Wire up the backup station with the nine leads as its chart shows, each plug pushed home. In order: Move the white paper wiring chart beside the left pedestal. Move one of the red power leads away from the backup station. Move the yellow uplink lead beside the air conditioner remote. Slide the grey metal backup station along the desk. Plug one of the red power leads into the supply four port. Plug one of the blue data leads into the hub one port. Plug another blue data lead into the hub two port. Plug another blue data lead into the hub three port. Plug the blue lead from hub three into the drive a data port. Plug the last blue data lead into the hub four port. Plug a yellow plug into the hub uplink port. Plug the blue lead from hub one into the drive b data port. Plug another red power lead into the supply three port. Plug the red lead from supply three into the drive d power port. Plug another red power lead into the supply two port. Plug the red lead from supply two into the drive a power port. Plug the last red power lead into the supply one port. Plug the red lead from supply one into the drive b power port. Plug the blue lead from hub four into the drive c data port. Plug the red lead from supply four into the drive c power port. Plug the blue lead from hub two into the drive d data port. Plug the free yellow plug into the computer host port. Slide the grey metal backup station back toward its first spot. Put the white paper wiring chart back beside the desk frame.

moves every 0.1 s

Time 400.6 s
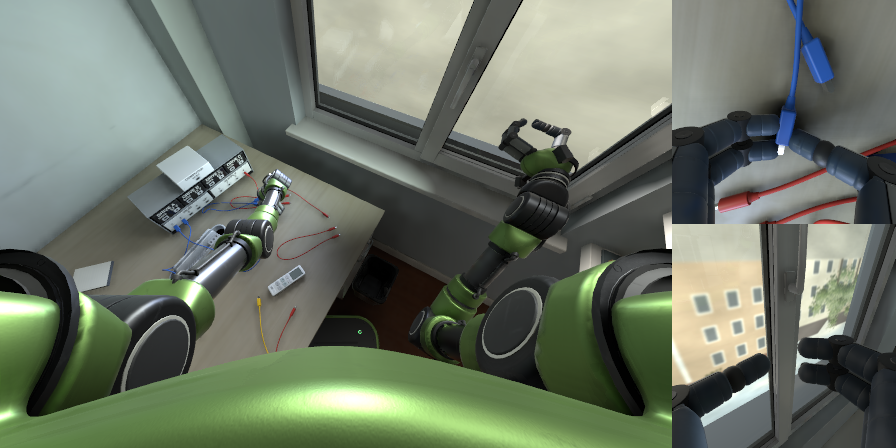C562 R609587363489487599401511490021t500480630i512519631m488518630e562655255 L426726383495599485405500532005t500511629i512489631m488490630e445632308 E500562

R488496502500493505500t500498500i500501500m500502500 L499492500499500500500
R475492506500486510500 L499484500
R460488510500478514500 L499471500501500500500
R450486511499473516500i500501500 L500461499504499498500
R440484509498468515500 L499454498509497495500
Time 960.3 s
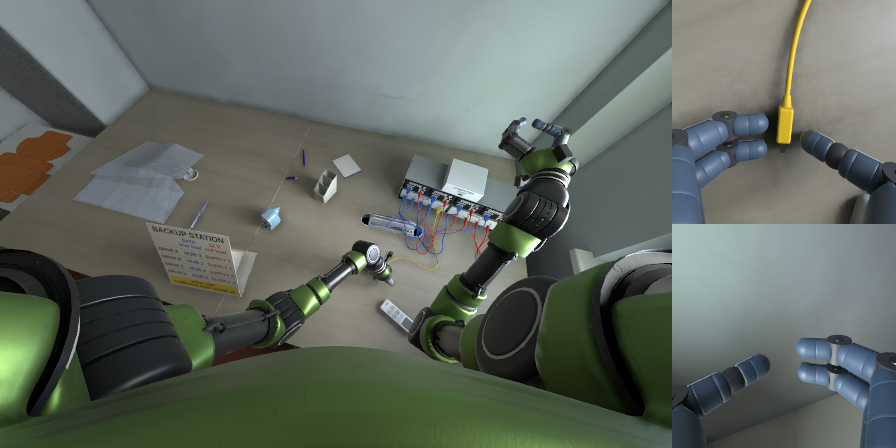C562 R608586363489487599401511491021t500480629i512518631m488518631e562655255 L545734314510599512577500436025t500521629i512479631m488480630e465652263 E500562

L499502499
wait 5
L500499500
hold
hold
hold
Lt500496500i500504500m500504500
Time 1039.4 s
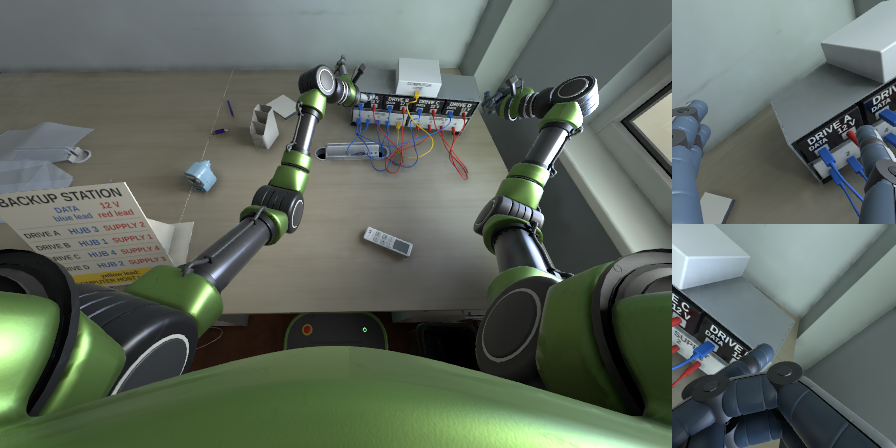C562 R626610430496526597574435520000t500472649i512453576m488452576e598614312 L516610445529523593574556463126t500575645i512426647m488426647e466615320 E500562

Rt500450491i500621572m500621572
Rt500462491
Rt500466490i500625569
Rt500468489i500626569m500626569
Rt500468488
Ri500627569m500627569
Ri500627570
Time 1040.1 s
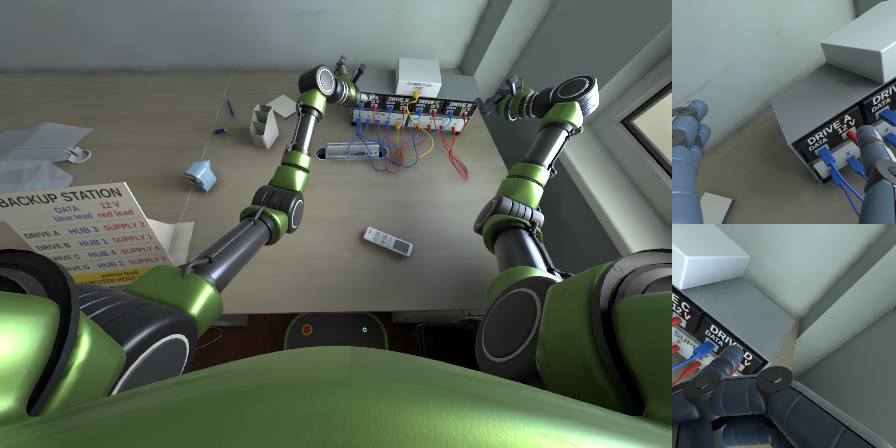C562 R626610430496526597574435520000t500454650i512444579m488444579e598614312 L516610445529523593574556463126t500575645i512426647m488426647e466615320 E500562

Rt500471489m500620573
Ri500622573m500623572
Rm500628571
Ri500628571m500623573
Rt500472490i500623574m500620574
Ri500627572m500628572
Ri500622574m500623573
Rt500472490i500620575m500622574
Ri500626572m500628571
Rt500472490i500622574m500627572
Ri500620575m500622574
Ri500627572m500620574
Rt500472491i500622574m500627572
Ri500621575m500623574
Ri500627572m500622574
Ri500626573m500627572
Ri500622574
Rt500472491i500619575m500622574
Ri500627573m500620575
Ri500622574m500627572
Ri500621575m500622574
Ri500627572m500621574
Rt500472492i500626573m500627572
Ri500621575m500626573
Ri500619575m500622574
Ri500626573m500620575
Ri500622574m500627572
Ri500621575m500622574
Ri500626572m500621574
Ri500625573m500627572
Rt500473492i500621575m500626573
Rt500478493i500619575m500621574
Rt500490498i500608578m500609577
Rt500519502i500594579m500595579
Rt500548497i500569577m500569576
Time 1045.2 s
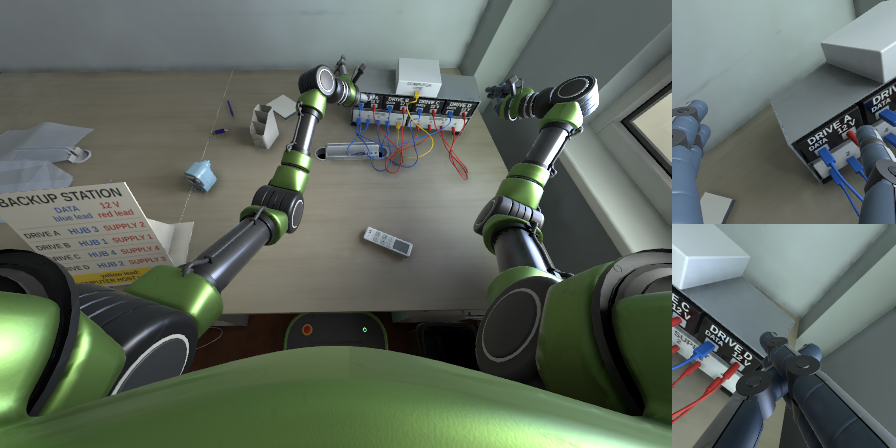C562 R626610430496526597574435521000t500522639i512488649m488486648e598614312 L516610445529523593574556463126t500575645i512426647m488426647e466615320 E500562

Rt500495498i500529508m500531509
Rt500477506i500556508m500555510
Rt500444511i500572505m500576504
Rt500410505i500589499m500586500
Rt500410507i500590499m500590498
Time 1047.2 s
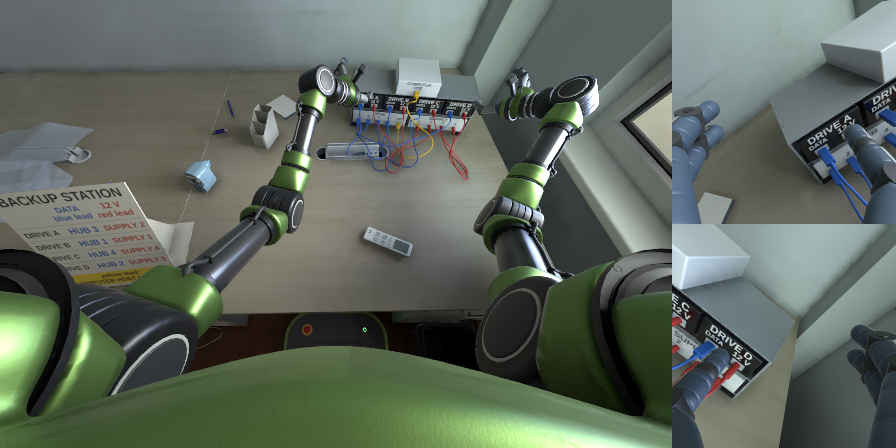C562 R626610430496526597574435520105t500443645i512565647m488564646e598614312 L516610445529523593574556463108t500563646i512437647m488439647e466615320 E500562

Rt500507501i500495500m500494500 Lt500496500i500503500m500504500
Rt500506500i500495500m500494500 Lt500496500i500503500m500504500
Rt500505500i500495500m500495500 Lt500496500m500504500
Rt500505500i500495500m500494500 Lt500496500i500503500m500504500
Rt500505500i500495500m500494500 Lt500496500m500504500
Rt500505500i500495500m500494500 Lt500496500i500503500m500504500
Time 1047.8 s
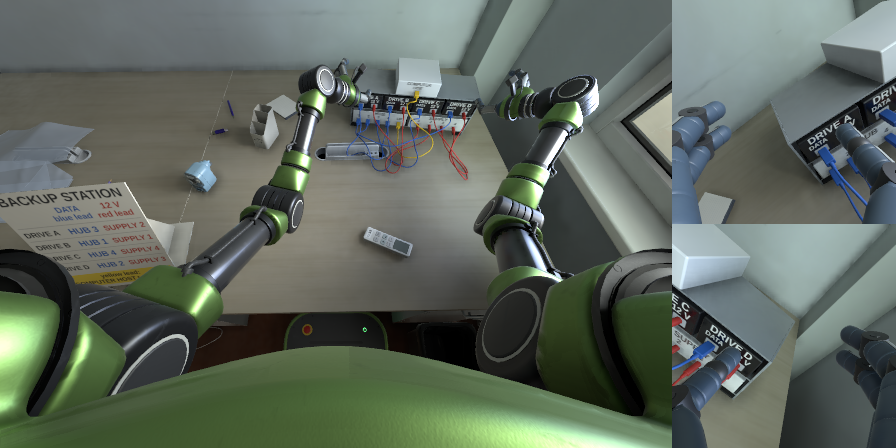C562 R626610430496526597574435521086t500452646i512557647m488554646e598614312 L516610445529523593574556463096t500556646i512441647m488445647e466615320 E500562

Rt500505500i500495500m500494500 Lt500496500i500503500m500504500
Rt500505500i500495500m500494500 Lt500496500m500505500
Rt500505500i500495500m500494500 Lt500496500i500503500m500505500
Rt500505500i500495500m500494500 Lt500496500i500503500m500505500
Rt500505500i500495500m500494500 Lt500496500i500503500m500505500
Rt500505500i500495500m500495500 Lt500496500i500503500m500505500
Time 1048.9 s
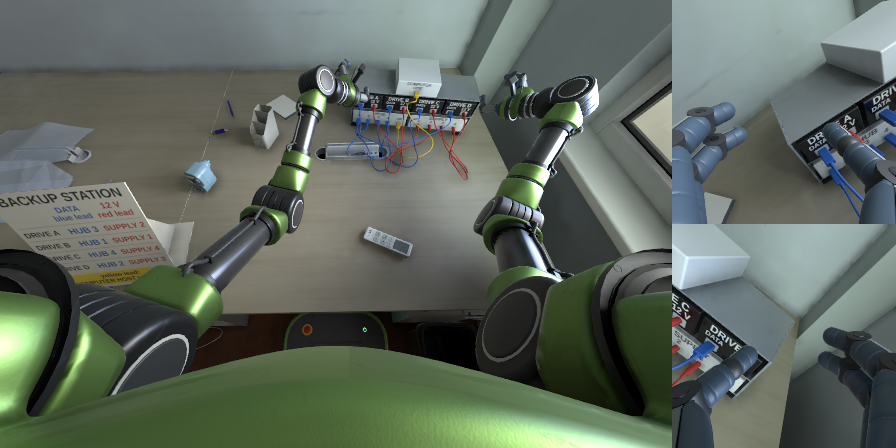C562 R626610430496526597574435520054t500468646i512541646m488537646e598614312 L516610445529523593574556463071t500543646i512450647m488460647e466615320 E500562

Rt500505500i500495500m500495500 Lt500495500i500504500m500505500
Rt500505500i500495500m500495500 Lt500495500i500504500m500505500
Rt500505500i500495500m500495500 Lt500495500i500504500m500505500
Rt500505500i500495500m500495500 Lt500495500i500504500m500505500
Rt500505500i500495500m500495500 Lt500495500i500504500m500505500
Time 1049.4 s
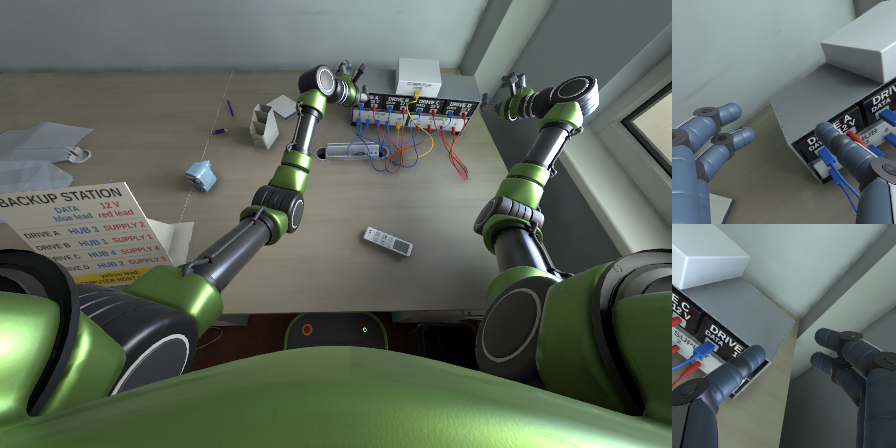C562 R626610430496526597574435520040t500476646i512534646m488530646e598614312 L516610445529523593574556463058t500536646i512455647m488467647e466615320 E500562

Rt500505500i500495500m500495500 Lt500495500i500504500m500505500
Rt500505500i500495500m500495500 Lt500495500i500505500m500505500
Rt500505500i500495500m500496500 Lt500494500i500505500m500505500
Rt500505500i500495500m500496500 Lt500494500i500505500m500505500
Rt500505500i500495500m500496500 Lt500494500i500505500m500505500
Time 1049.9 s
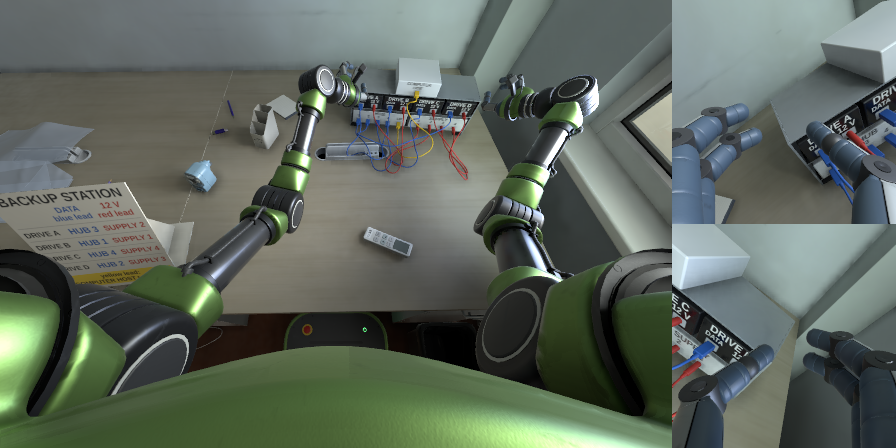C562 R626610430496526597574435520025t500483646i512527646m488524646e598614312 L516610445529523593574556463043t500528646i512462647m488474647e466615320 E500562

Rt500505500i500495500m500496500 Lt500494500i500505500m500505500
Rt500505500i500495500m500496500 Lt500494500i500505500m500505500
Rt500505500i500495500m500496500 Lt500494500i500506500m500505500
Rt500505500i500495500m500496500 Lt500494500i500506500m500505500
Rt500505500i500495500m500496500 Lt500494500i500506500m500505500
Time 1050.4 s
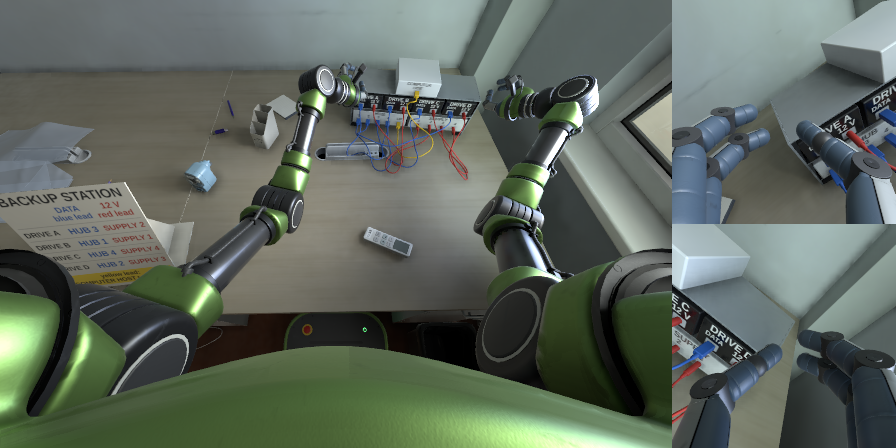C562 R626610430496526597574435520011t500490646i512520646m488518646e598614312 L516610445529523593574556463027t500519646i512469647m488481647e466615320 E500562

Rt500504500i500495500m500496500 Lt500494500i500506500m500505500
Rt500503500i500495500m500496500 Lt500494500i500506500m500505500
Ri500495500m500496500 Lt500494500i500506500m500506500
Ri500495500m500496500 Lt500494500i500506500m500506500
Ri500495500m500496500 Lt500494500i500506500m500506500
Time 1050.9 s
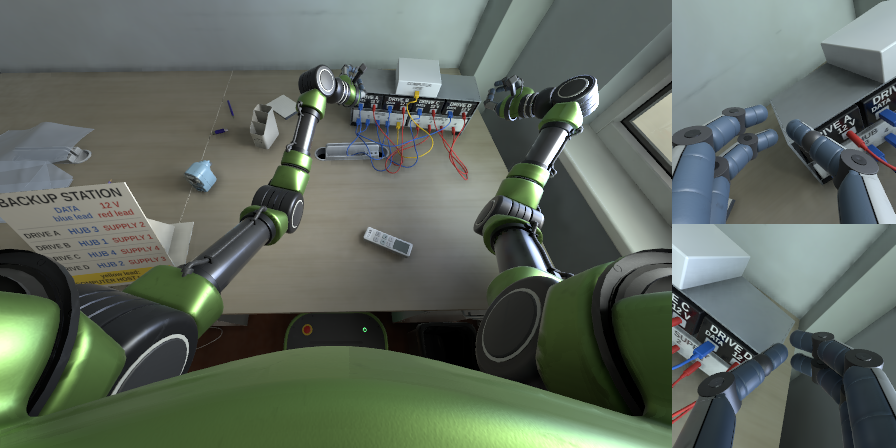C562 R626610430496526597574435520001t500495646i512514647m488513646e598614312 L516610445529523593574556463011t500511646i512477647m488488647e466615320 E500562

Ri500495500m500495500 Li500506500m500506500
Ri500495500m500495500 Li500506500m500506500
Ri500495500m500495500 Li500506500
Rt500501500i500499500m500499500 Li500507499
Rt500508496i500495497m500495497 Li500507499
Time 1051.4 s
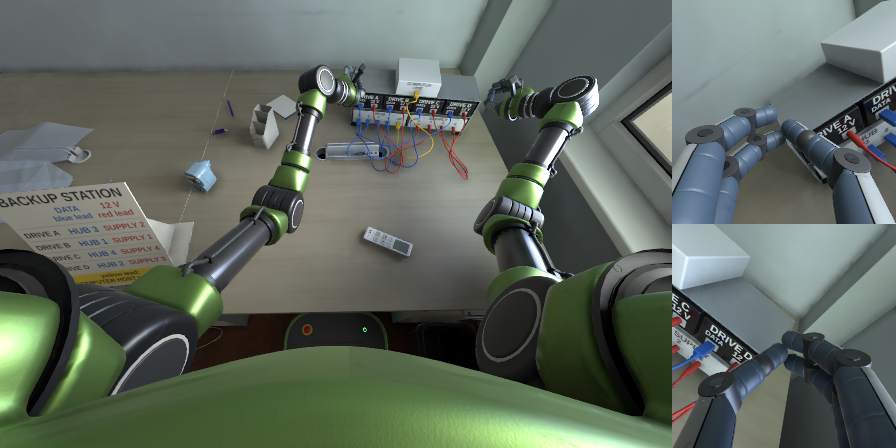C562 R626610430496526597574435520000t500495646i512507647m488506647e598614312 L516610445529523593574556463000t500506646i512486647m488495647e466615320 E500562

Rt500516491i500489494m500489494 Li500506499
Rt500519488i500485492m500485492 Li500505500
Rt500511494i500491496m500491496 Li500504500
Rt500504498i500496499m500496499 Lt500497499i500501500m500502499
Rt500498501i500501501m500501501 Lt500493496i500503498m500506497
R499500499 L499501499t500488494i500506496m500509495
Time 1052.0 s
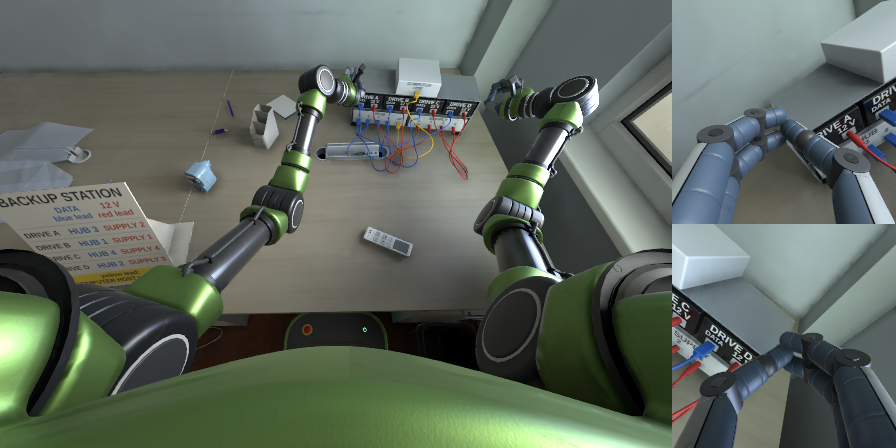C562 R626610430496526597574435520000t500498644i512505646m488505646e598614312 L516610445529523593574556463000t500505645i512494646m488496647e466615320 E500562

R499506499t500499500e500505502 L499506499t500484491i500511494m500513493e500505501
R499514499e500513502 L499514499t500488494i500508497m500511495e500514501
R499523499e500521501 L499523499t500495498i500503500m500505498e500521501
R499529499e500524500 L499529499t500500501i500499501m500502500e500524500
R499527499t500501500e500524500 L499528499t500501500i500499500m500501499e500524500
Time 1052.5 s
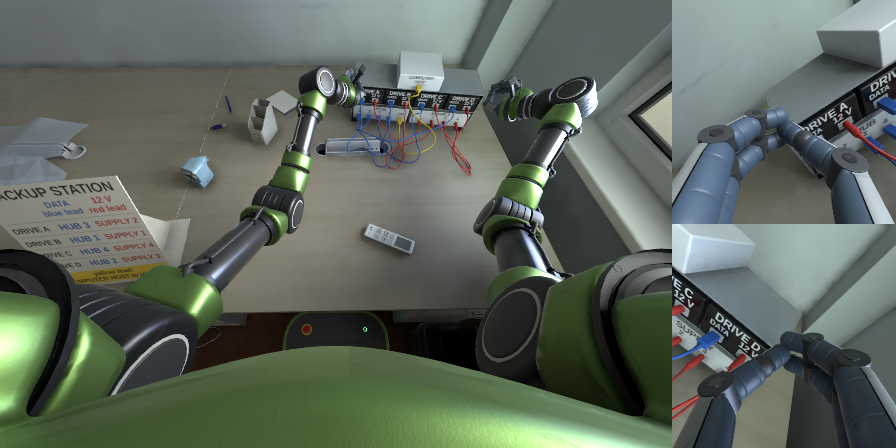C562 R626610431495526597574435521000t500497644i512506646m488506646e598616312 L516610445529523593574556463000t500502644i512495646m488497646e465616320 E500562

R499525498e500523501 L499525498i500498500m500501499e500523501
R499520498e500521502 L499521498t500500499i500499500m500501499e500522501
R499521499e500521502 L499521499t500499499i500501500m500502499e500521501
R499521499t500501500e501521502 L499521499i500501500e500521502
R499519499e501521502 L499519499e500521502
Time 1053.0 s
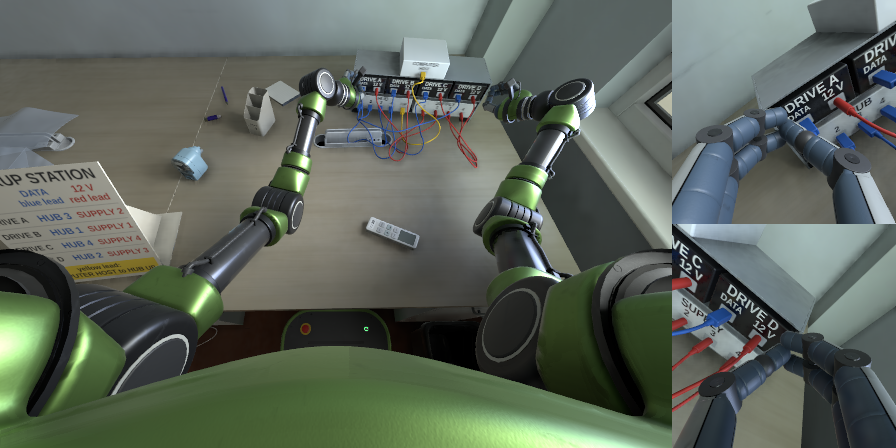C562 R626612430496526597574435521000t500497644i512506646m488506646e598616311 L516612445529522593574556463000t500504644i512494646m488496646e465616320 E500562

R499512499e501516503 L499513499e501517503
L499505499
hold
hold
hold
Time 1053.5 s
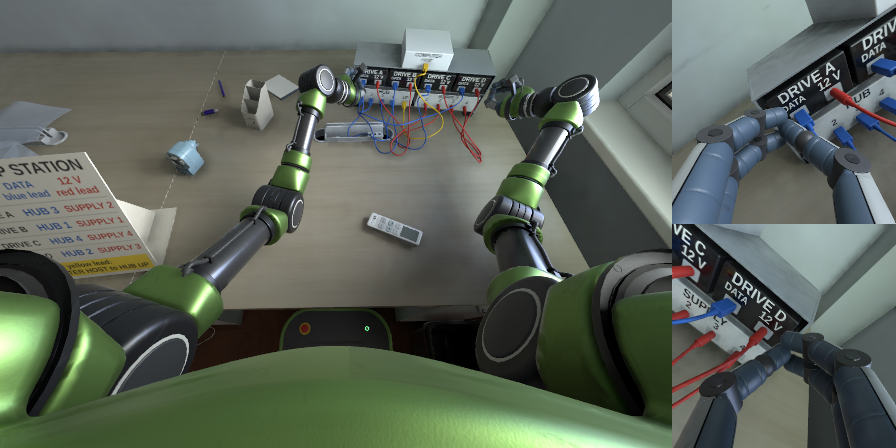C562 R626609430496525597574435520000t500497645i512506646m488506646e598614312 L516609445529522593574556463000t500504644i512494646m488496646e466615320 E500562

hold
hold
R505516500 L492516502
R511533501499500499500 L485533505
R510543503 L485543506
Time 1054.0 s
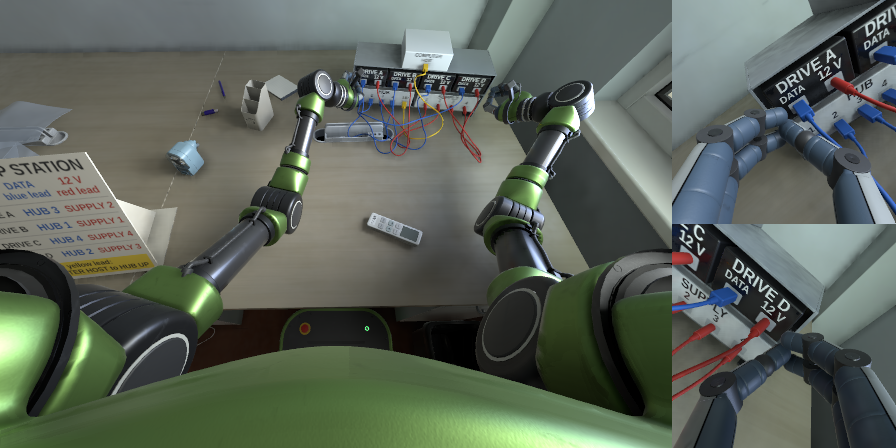C562 R627613431496526597574435520000t500497645i512506646m488506646e599614311 L515613445529523593574556463000t500504644i512494646m488496646e464616320 E500562

R503539504 L491540505
R495529503 L500529502
R491517503 L506517501
R491507509 L510507506
R492502515 L510502513t500498500m500503500
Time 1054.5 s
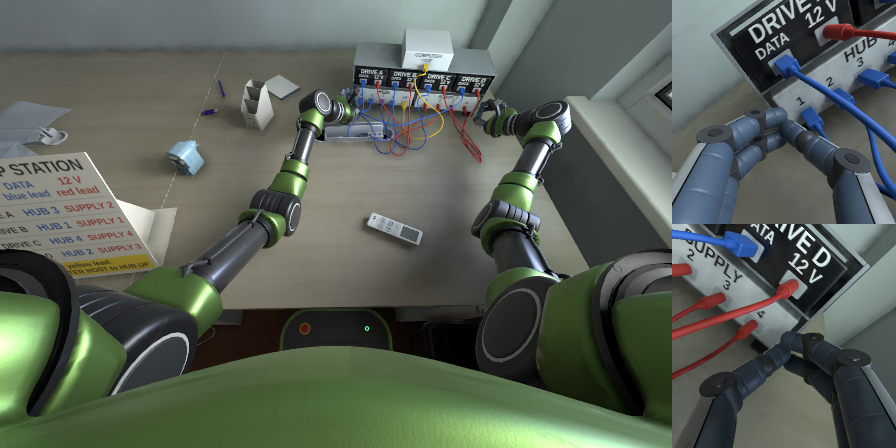C562 R627628433496526596573435521000t500497645i512506646m488506646e597616311 L514627448529522593574556463000t500504644i512494646m488496646e464616319 E500562

R495499514 L506500512t500489495i500506497m500510496
Lt500481490i500513494m500517492
Lt500478487i500516492m500519490
Lt500480488
hold
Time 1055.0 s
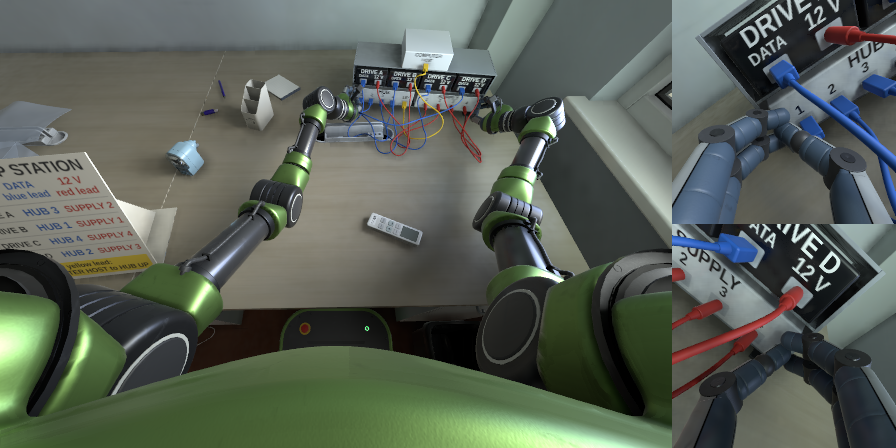C562 R626628437496527596573435521000t500497645i512506646m488506646e597613314 L516628451529522593574556463000t500500643i512496645m488498646e465612322 E500562

L499499499
hold
Lt500494496i500505498m500507496
Lt500498498i500501499m500503498
Lt500501500i500498500m500501499
Lt500502501i500497501m500499500
hold
R499498499501502505500 L500498499499498497500t500502500
R498497500501505511500 L500497499498496493500
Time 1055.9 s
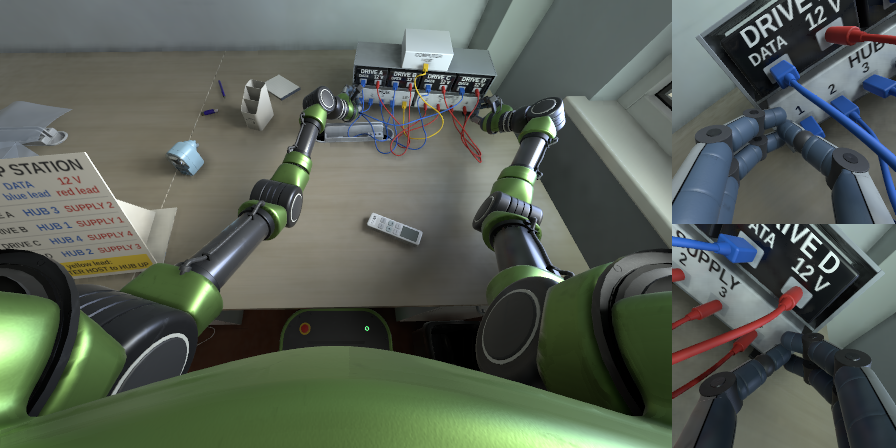C562 R626628437496526596574436521000t500497645i512506646m488506646e597613313 L516628452529523593575555464000t500503644i512493646m488496647e465612322 E500562

R498496500501508517500 L501495499496494489500
R497495500502509519500 L501495499496492488500i500501500
R497494499502510520500 L501495499496492487500
R497495499502510520500 L501495498496492487500
R498495501501508515500 L500495500497494490500
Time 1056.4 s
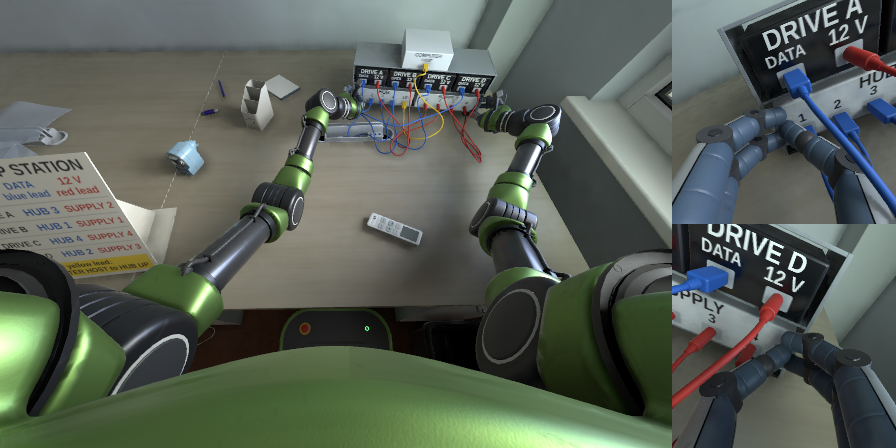C562 R626626438502524597591460508000t500497645i512506646m488506646e596616311 L517626452522524595587538470000t500504644i512494646m488496646e466613321 E500562

R498497503501504508500 L500497502t500499500m500502500
R499497505501501503500 L500499505t500490495i500507496m500509496
R500498506 L500499505t500482490i500514493m500516492
R500499505 L500498505t500480488i500516492m500518490
R500498504 L500498504
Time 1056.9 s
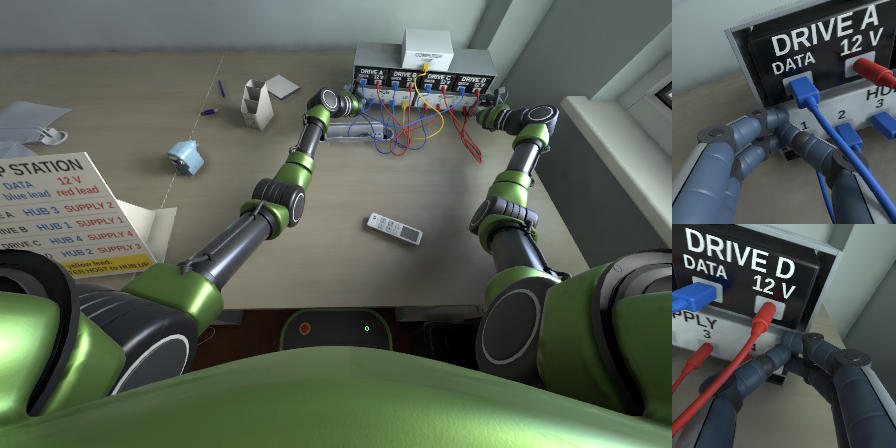C562 R626626440504524597594467504000t500497645i512506646m488506646e596615313 L517625454521524595590534472000t500500642i512496645m488499646e467611322 E500562

hold
Lt500482490m500517491
R499498500
hold
hold
hold
hold
hold
L499498499
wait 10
R499498502 L499498501t500485491i500512494m500515492
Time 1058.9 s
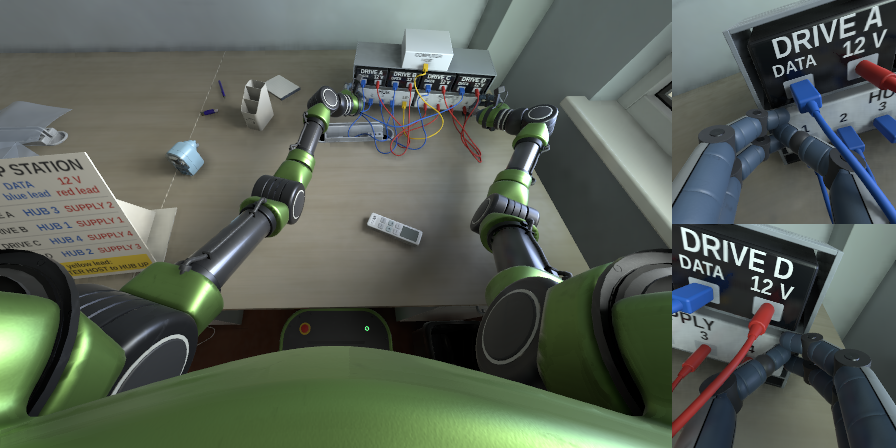C562 R626626441504524597594467504000t500497645i512505645m488506646e596614313 L517625455521524595590534472000t500499642i512496645m488499646e467609323 E500562

R499498505 L499498503t500489494i500509496m500512494
R499498506 L499498505t500492496i500506497m500510495
R499498508t500502499i500500501m500498499 L500499507t500493497i500504498m500509496
R500498510t500505498i500499500m500497499 L501499509t500494497i500503499m500507497
R500498512 L501498510t500497499i500500501m500505498
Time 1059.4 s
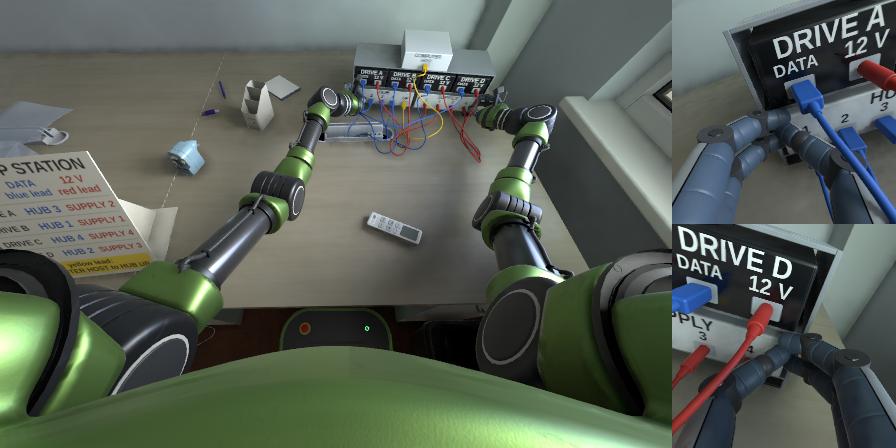C562 R626626442504524597594467504000t500497644i512504645m488505646e597612315 L517625457521524595590534472000t500500643i512497643m488498646e467607326 E500562

R500498514m500497499 L501498512t500498500m500505498
R500497515 L501498514
R500497514
hold
hold
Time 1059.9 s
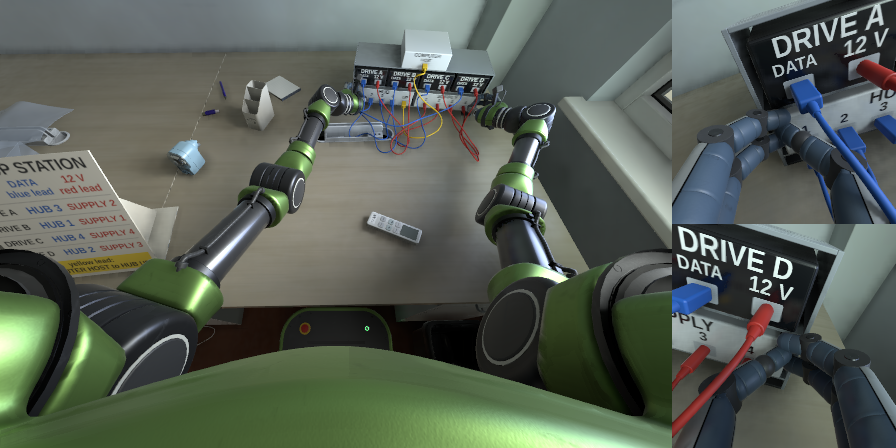C561 R627626445503524597594467505000t500498643i512503644m488505646e598609318 L518626459521524595590534471000t500500643i512497644m488498647e468603329 E500562

hold
hold
hold
B501500500
B507499500
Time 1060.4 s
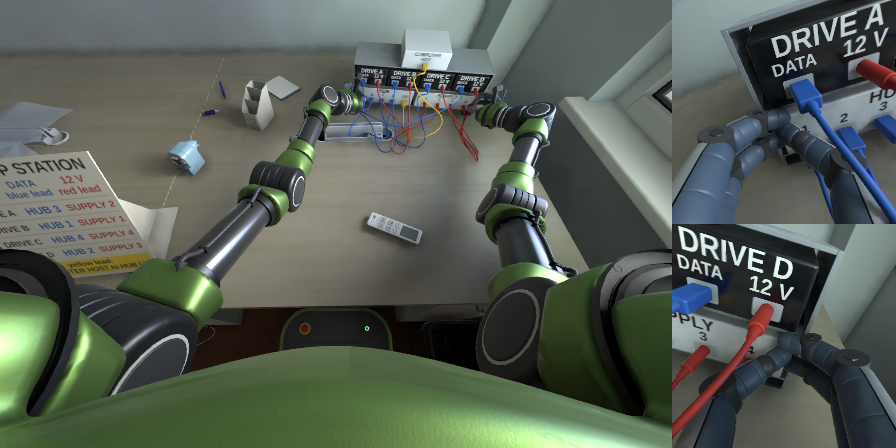C561 R627626445503524597594467505000t500498643i512503644m488505646e598609318 L518626459521524595590534471000t500500643i512497644m488498647e468602329 E500562

B519497500
B531496500
R500499515 B537495500
Rt500502500 B535495501
R499502498 L499503500499500500500 B499500500
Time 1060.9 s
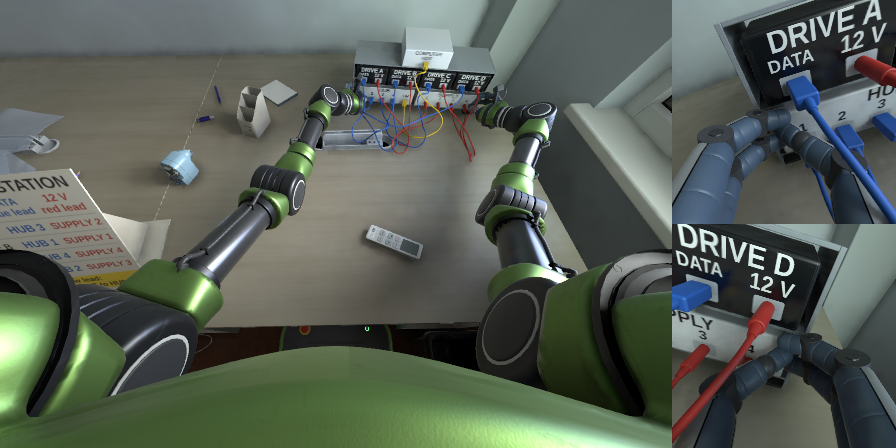C562 R627626444503524597594467505000t500499643i512503643m488505646e597609315 L518627457521524595590534471000t500501643i512497643m488498647e467604326 E500562

R499498493500500500500 L498497495500500500500
Rt500505499 L500502497
hold
hold
R499498498
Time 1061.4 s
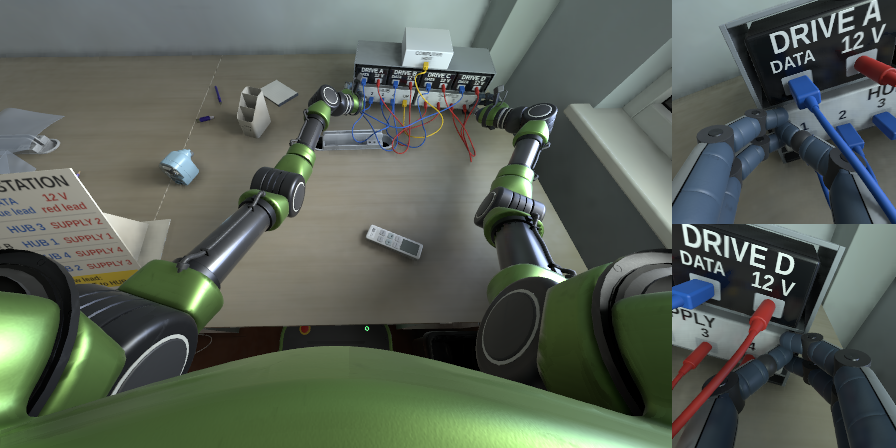C562 R627626443503524597594467505000t500499644i512505645m488506646e597610315 L518626457521524595590534471000t500500644i512495645m488498647e467605326 E500562

Rt500501499m500498499 Lt500497498
hold
Ri500499500
Rt500502498i500498499m500497498 Lt500497499
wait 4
Rt500502499
Rt500498500i500502500m500500501
Ri500502500 B502500500
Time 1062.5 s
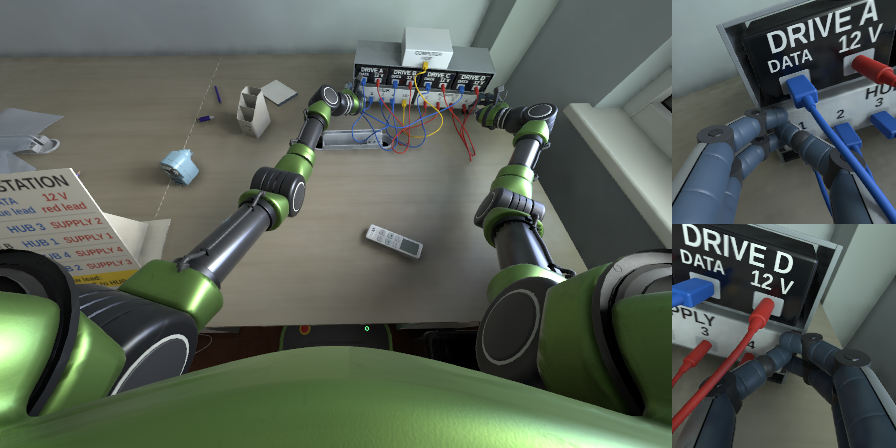C562 R627626443503524597594467505000t500498644i512505645m488505645e597611315 L518626457521524595590534471000t500500644i512495645m488498647e467605325 E500562

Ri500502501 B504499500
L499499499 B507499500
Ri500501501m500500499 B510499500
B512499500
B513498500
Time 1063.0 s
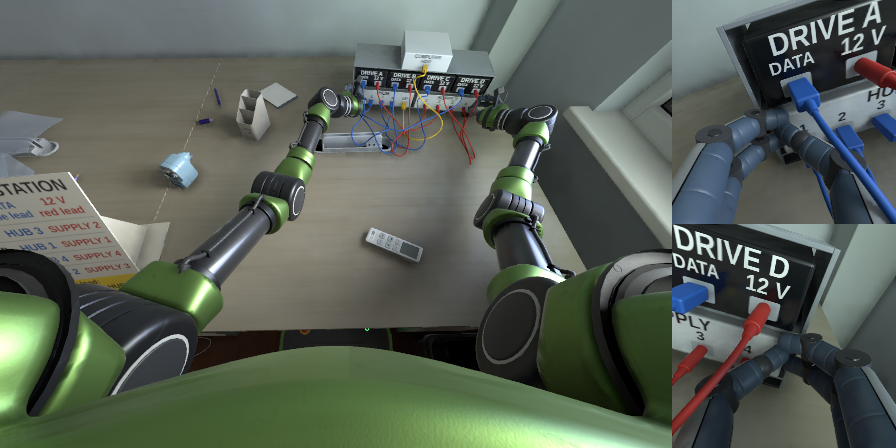C561 R627626443503524597594467505000t500496643i512503644m488505646e598612316 L518626456522525594589534471000t500500643i512496644m488498647e467608326 E500562

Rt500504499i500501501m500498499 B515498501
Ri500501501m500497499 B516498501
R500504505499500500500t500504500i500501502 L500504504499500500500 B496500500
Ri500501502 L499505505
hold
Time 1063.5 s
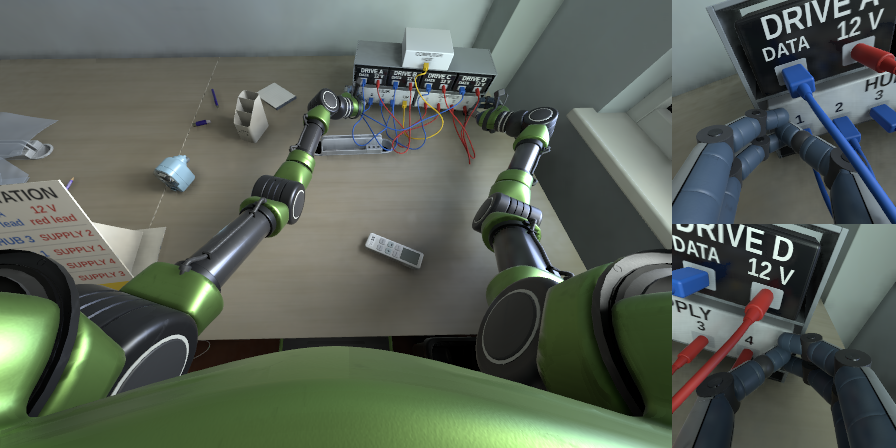C562 R627628440503525597594468506000t500497643i512504644m488505645e597613312 L518628454522525594589533470000t500500643i512496645m488498647e467609322 E500562

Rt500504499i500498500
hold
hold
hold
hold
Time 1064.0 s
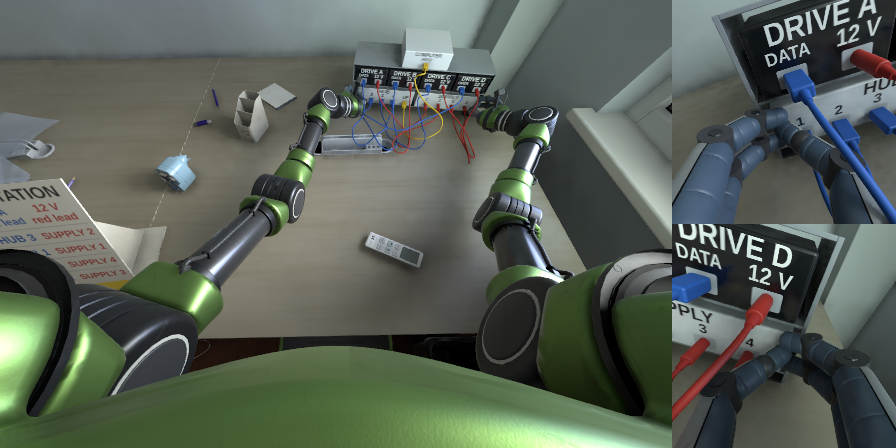C562 R627627441503524597594468505000t500498644i512505645m488505646e597613313 L518627455522525594589533470000t500500644i512495645m488498647e467609323 E500562

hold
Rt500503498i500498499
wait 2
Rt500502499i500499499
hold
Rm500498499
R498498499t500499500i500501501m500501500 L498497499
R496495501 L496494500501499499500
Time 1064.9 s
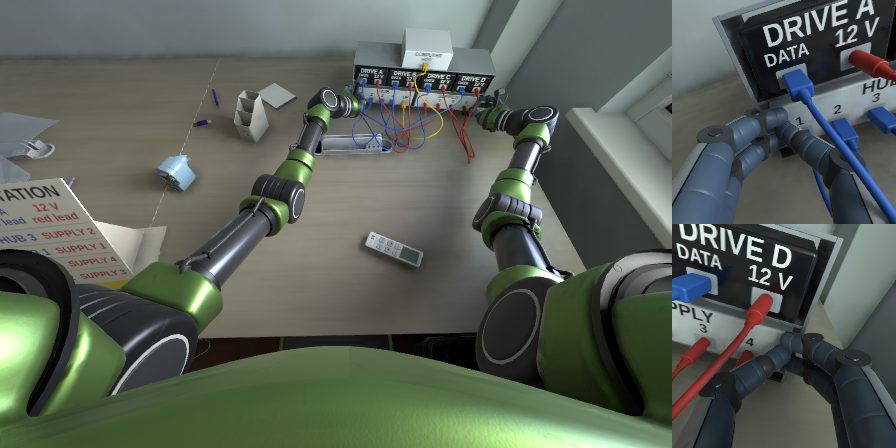C562 R627627441503525597594468505000t500497644i512505645m488506646e597613313 L518627455522525594589533470000t500500644i512495645m488498647e467609323 E500562

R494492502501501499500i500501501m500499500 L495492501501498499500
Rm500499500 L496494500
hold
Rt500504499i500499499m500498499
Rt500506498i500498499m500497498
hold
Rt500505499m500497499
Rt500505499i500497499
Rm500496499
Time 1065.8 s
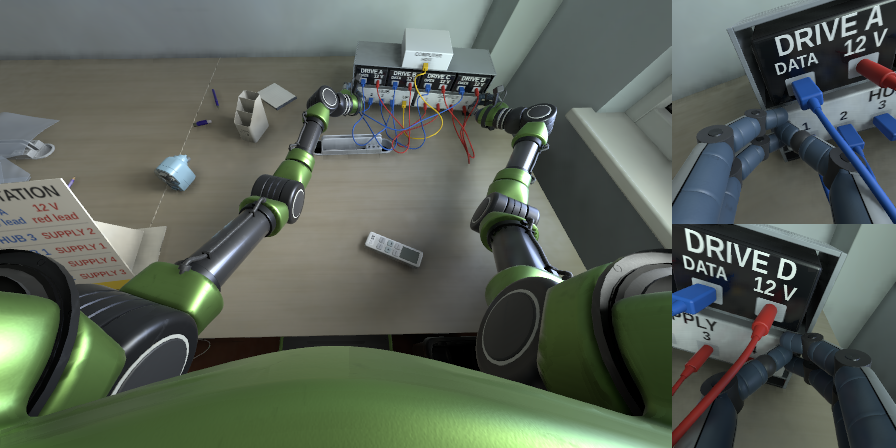C562 R626626441504524597594467504000t500499644i512505645m488506646e596613314 L517625455521524595590533472000t500500644i512495645m488498647e467609323 E500562

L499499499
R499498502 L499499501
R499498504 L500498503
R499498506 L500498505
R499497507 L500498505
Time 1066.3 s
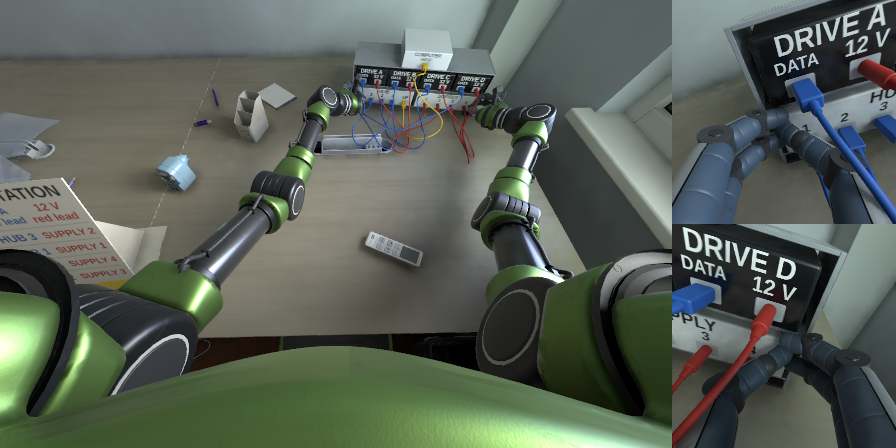C562 R626626442504524597594467505000t500499644i512504645m488506646e596613315 L517626457521525595590533472000t500500644i512496645m488498647e467607325 E500562

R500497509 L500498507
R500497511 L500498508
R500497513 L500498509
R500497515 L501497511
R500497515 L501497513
